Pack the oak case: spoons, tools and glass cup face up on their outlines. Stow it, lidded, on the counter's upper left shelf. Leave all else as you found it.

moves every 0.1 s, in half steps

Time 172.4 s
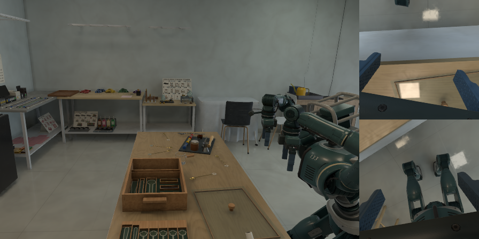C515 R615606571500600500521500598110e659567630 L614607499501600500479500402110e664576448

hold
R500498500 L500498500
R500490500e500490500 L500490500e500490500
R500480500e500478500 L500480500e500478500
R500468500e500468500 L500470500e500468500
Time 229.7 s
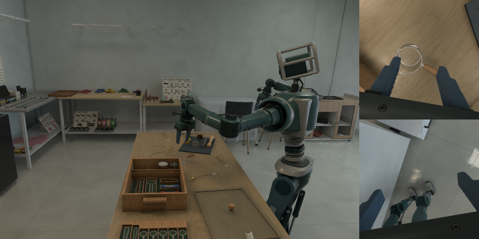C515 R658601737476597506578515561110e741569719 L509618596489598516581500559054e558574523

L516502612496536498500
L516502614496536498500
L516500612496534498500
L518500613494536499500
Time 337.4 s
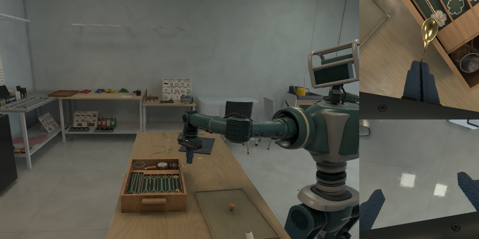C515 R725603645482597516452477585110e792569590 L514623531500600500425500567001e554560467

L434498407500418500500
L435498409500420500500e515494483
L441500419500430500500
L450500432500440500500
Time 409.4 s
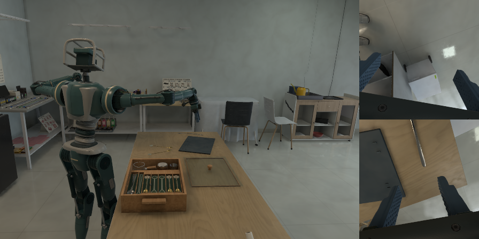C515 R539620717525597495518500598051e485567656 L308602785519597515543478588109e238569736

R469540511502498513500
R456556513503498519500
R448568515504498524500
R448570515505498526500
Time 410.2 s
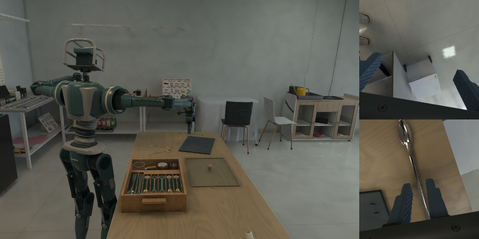C515 R523644722501600499515500599022e484576659 L308602785519597515543478588109e238569736

R497522499
R500516500
hold
hold
R500502500500500500478
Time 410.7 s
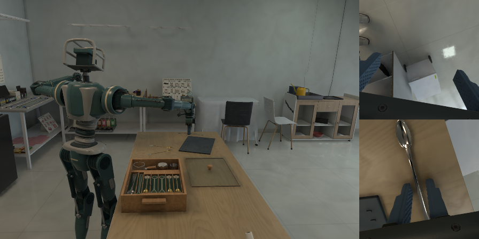C515 R523646722500600500515500599022e484578659 L308602785519597515543478588109e238569736

hold
hold
hold
hold
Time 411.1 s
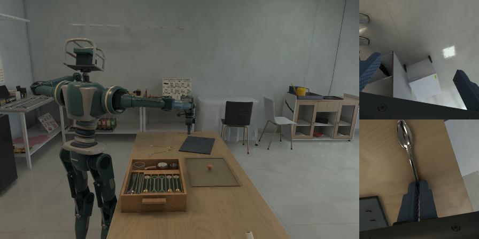C515 R523646722500600500515500599004e484578659 L308603785519597515543478588109e238569736

hold
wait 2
R500488500
R502474499500498500500
R499446496500492500500
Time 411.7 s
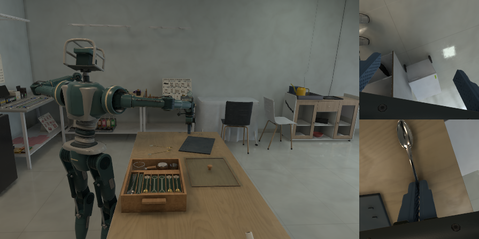C515 R523644722500600500515500599004e484577659 L308602785519597515543478588109e238569736

R494426487500482500500
R488418467500462500500
R483428449500440500500
R479448440499428503500
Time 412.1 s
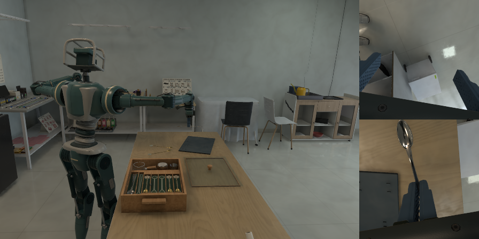C515 R521629715501600500488500599004e485571649 L308603785519597515543478588109e238569736

R477466436499424503500
R477480436498422501500
R477488436500422500500
R477492436499424503500
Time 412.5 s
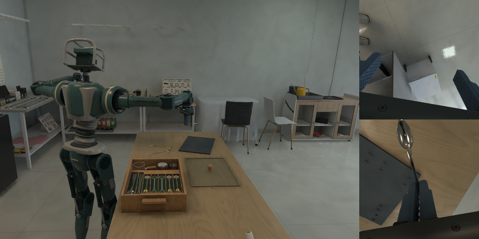C515 R516623702501600500437500578004e484570634 L308602785519597515543478588109e238569736

R477494433499424503500
R477494436498422501500
R477494436500422500500
R477492436499422503500
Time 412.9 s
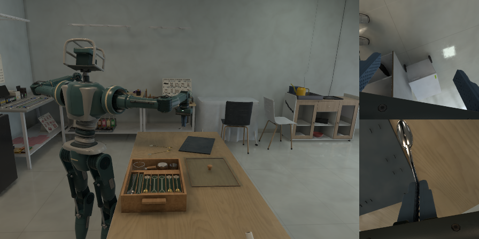C515 R511622688501600500405501532004e481571619 L308602785519597515543478588109e238569736

R478492435499424503500
R478494435498422501500
R477494436500422500500e468508442 Le502500499
R477494436501424502500e465512444
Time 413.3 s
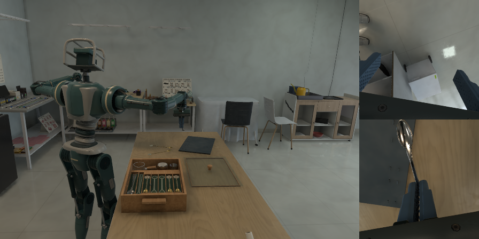C515 R507621674501600500403501477004e475571607 L308602785519597515543478588109e238569736

R479494440499426503500e466512448
R481494446498432501500
R485494455498444501500
R488496467500460500500
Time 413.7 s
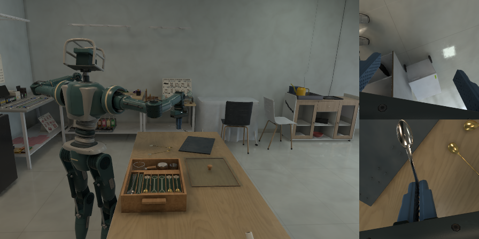C515 R503619663500600500425500434004e468573597 L308602785519597515543478588109e238569736

R494498480500476500500
R496500491500488500500
hold
R500500500
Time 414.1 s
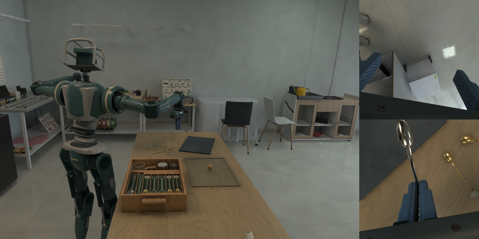C515 R502619660500600500433500426004e466573594 L308602785519597515543478588109e238569736

hold
B500500499
B497497491
B491493476
B484488459
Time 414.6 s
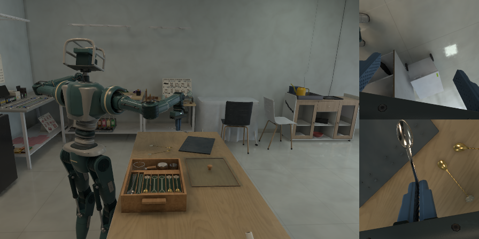C515 R502619651500600500430500429004e464573589 L314603784520597514547478586109e241569737

B478485445
B474482435
B472481430
B473481431
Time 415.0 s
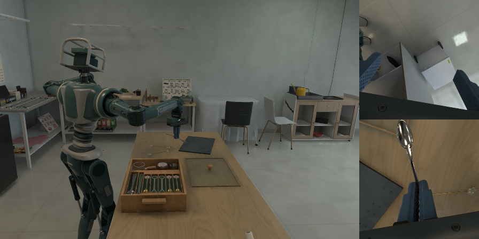C515 R499619609500600500417500444004e451573558 L340602775522597510562478575109e257569743

B475483437
B479486446
B485489460
B492494477
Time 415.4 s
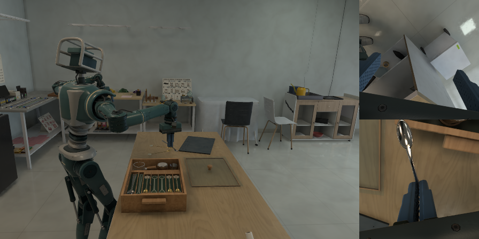C515 R491619578500600500410501456004e435573532 L358602766523597507573478565109e273569746

B497497489
B497495486
B493488471
B488481453
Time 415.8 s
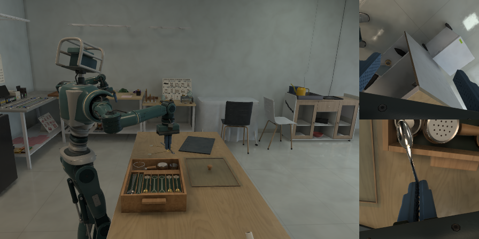C515 R488619567500600499408500462004e430573524 L366603762524597505576478561109e280569747

B485476440
B483473433
B482472430
B483473433
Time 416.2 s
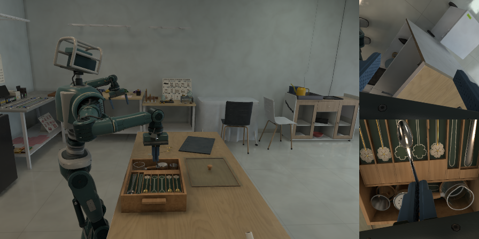C515 R474619528500600500402500480004e409573499 L393603743524597500587478545109e303569746

B484476438
B487481450
B491487465
B496493483
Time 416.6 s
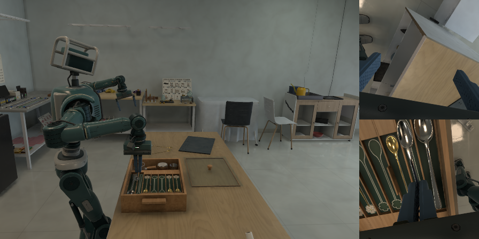C515 R460619503500600500400500494004e389573482 L407602727524597497592478533109e322569741

hold
hold
hold
hold
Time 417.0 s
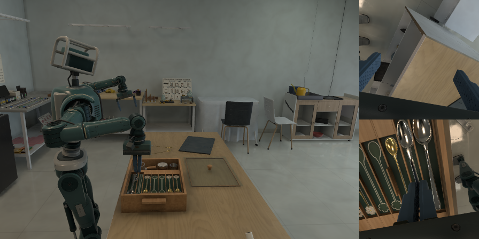C515 R460619504500600500400500494004e388573481 L408603728524597497592478533109e323569741

hold
hold
hold
R505510497
R511522495
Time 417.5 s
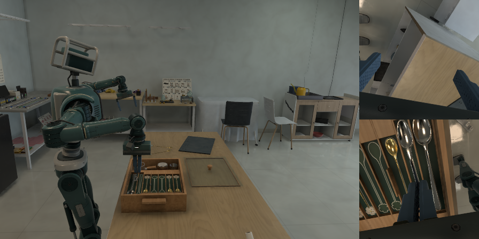C515 R460620503500600500400500494004e389573481 L408602728524597497592478533109e323569741

R511542495
R509554496
R503552498
R502536499
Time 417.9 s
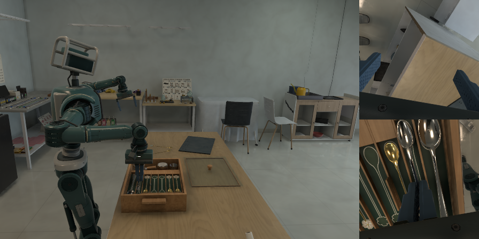C515 R462630502500600500400500494004e390572481 L408602728524597497592478533109e323569741

R500518500
hold
hold
hold
R500502500
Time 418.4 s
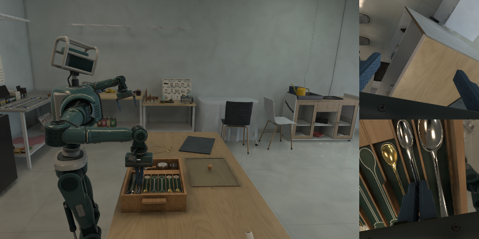C515 R462632502500600500400500494004e390572481 L408602728524597497592478533109e323569741

R500506500500500500510
R500506500500500500506
hold
hold
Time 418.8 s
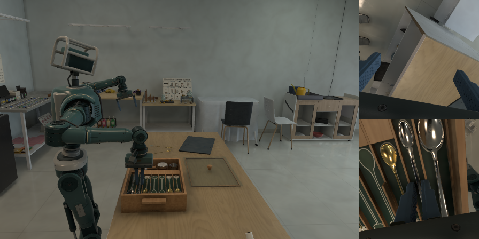C515 R462633502500600500400500494009e390572481 L408602728524597497592478533109e323569741

R500498500 L502500499500502500460
R500486500 L508502490501508502460
R501470502 L520504480502516503460
R503442508 L538510460505530504460
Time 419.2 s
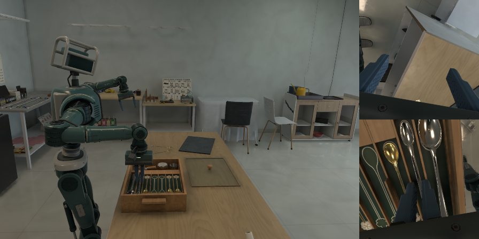C515 R462628502500600500400500494009e390572481 L410603725522597496595479525082e326570742

R505420518502500499500e508508502 L555514442508544504468
R510410544505500497500 L568516426511556505500
R514418568507500493500 L575516421512560507500
R518436592509500492500 L580518418513564506500
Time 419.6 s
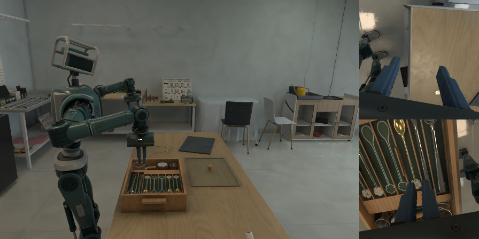C515 R464611513504600504400505494009e394573482 L425606709516599496597483484055e348575744

R522456605512500489500 L580518418512564504500
R523470614514500488500 L580518418513564501500
R521476615512500489500 L578516419513564498500e610508460
R520480609512500489500 L578516419512564497500e602502454
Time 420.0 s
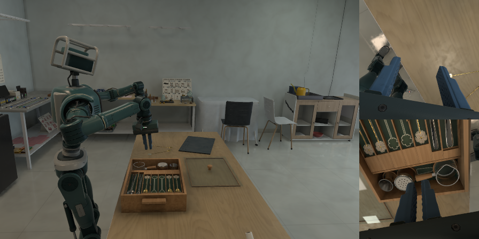C515 R469604537512599512401513494009e404571484 L442610692514599498579488439055e374579738

R519482598512500489500 L578518419512562497500e597502447
R513488570509500492500 L580518418513562494500e589498446
R507492543 L583516419512564492500e581496441
R504496521503500498500 L583514419512564492500e577498435
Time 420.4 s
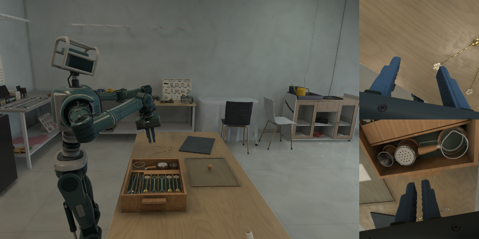C515 R471601550517597517402518495009e413570487 L459614675517599500543493410055e394579726

L582516417511564491500
L582516417509564489500
L581514420507562488500
L577514425504558488500
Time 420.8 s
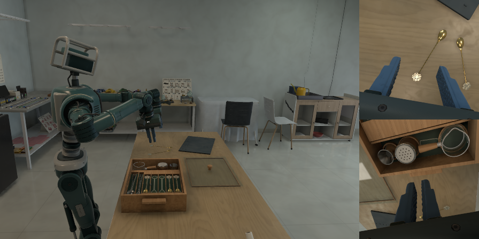C515 R471602550517597517402518495009e413569487 L476617658522597497498498400055e408578711

L570514432504552488500
L549510451503538491500
L531506470501524494500
L516502487
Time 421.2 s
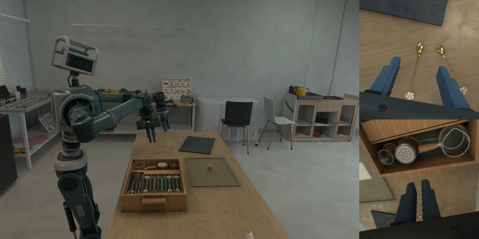C515 R471602550517597517402518495009e413569487 L485619648526596493473500404055e414578701

hold
L501500502499500498500
hold
L498502501500500500464
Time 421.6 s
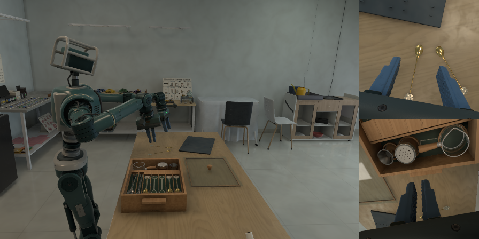C515 R471602550517597517402518495009e413569487 L485619648527596493473500404055e414578700

L494510502501500504500
L486522504503500508500
L473544506504500514500
L461560509506500520500
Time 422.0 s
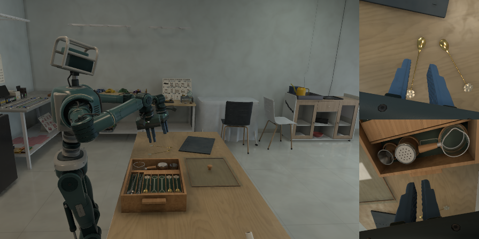C515 R471602550517597517402518495009e413569487 L481625649519598495473500404021e414580701

L454570511507498524500
L453574512507498524500
L456572510504500521500
L465568509505500518500
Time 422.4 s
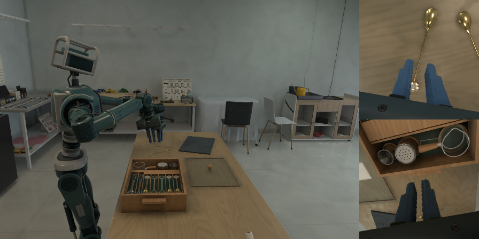C515 R471602550517597517402518495009e413569487 L472640651503600499473500404019e412586701

L481552503
L493536500
L500524500
L501516502
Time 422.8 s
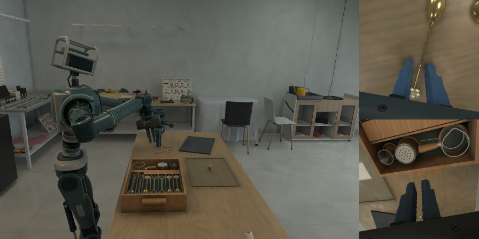C515 R471602550517597517402518495009e413569487 L470648652500600500473500404019e412590700

L500508500
hold
R500500500 L500504500501500502481
hold
L501504502500500500500
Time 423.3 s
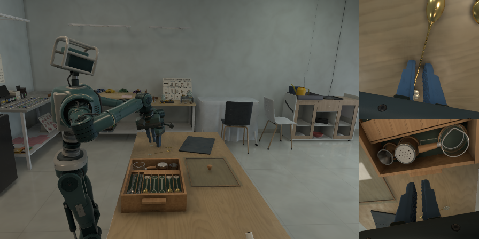C515 R471602550517597517402518495009e413569487 L470648651500600500473500404008e412590699

hold
hold
hold
hold
hold
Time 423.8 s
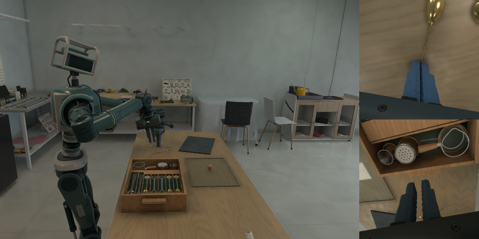C515 R471602550517597517402518495009e413569487 L470648652500600500473500404001e412590700

R497496507503494501540 L500490500
R493490514507486503500 L500474500
R484478527514474503500 L501442497496498498500
R477468542522462504500 L496418491489494498500
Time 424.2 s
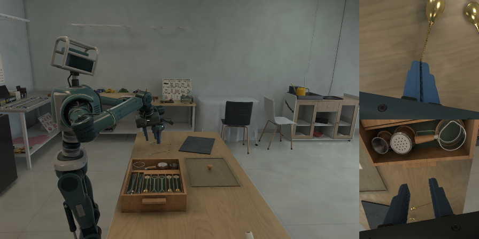C515 R469599555513596526403517483034e414569487 L470640651501600498474499403001e412588701

R467460555530450502500 L488398474472486494500
R463454563538442499500 L482396459456476491500
R459448568543440496500 L478408449440470489500
R459446568544442495500 L475424444432468492500
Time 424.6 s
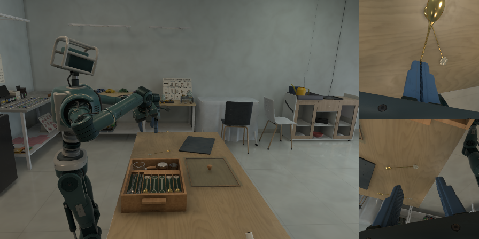C515 R461589568497585553417528451049e414569488 L466620643510593466490467406001e408586709

R460446570547442488500 L473436441427466495500
R461444567549444484500 L475442440425468499500
R459444565553448482500 L473444441423472503500
R462444562553454482500 L472446444423476508500
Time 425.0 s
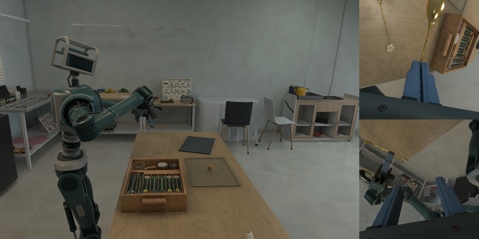C515 R452577582480562576445557439049e415568488 L460607630522563426509423437001e397598717

R467450555547462481500 L472446447423480510500
R472458545541470482500 L473444448421484512500
R479472530530482487500 L471442449422488513500
R488484518519490492500 L470442451422492513500
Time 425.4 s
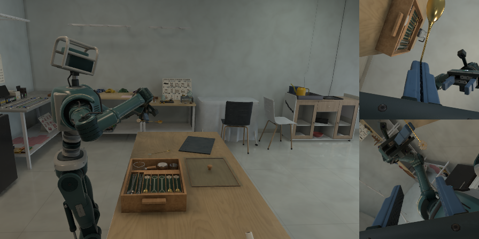C515 R447569590471544585463577448049e417569489 L454595619528517406522403489001e386615715

R496492508509494496500 L469442453421498514500e454596430
L470444455423502515500e455596410
L473450463431504512500
R499502498 L476456468442506510500
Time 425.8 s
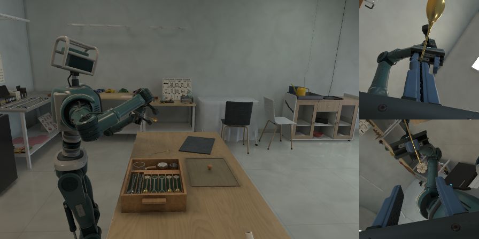C515 R447568591470542586465579449049e417569489 L448584611528470409531413538001e377634698

L483470478458506506500
L489482488474506505500
L495492496
L499498498497500499500
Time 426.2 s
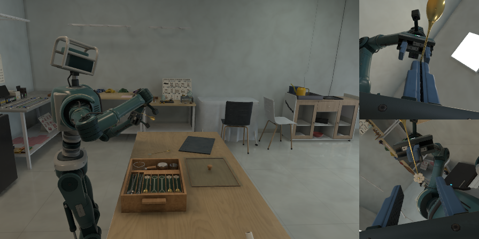C515 R447568591470542586465579449049e417569489 L446580609526456414535421551001e374640687

L499500498499500498500
hold
L500500500
R501500502500500500473
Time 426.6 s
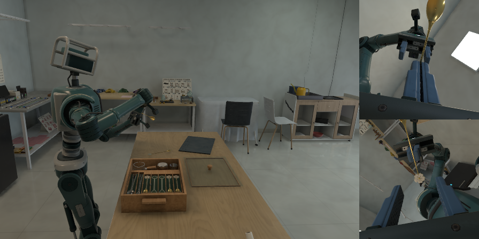C515 R447568591470542586465579449049e417569489 L446580609526456414535422551001e373640687

R504506507
R510512515
R520522527500498500500
R531532539e539492522 Le500500500
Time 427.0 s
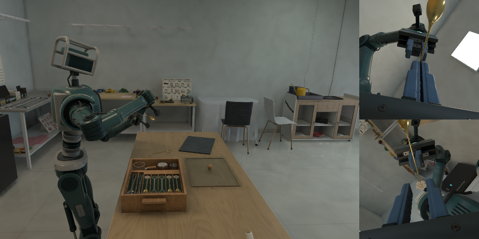C515 R450572595469542585466579449022e420569491 L446580609526456414535421551001e374640687

R537538545499498498500
R535538546501498497500
R523538549499498498500
R509534549
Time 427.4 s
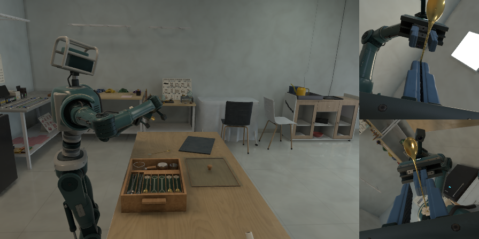C515 R456580605468543585467579448022e430568497 L446580609526456414535421551001e374640687

R498524540
R493516529502500499500
R492510520
R493506514
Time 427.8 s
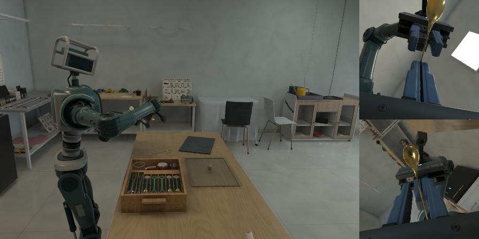C515 R455583611468543585468579448022e434569500 L446580609526456414535421551001e374640687

R497504507
hold
R500500500
R500498500500500500478
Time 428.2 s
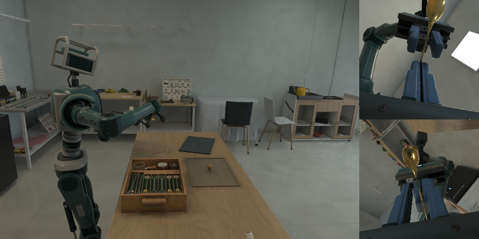C515 R454583612468543585468579448022e434569501 L446580609526456414535421551001e374640687

hold
hold
hold
hold
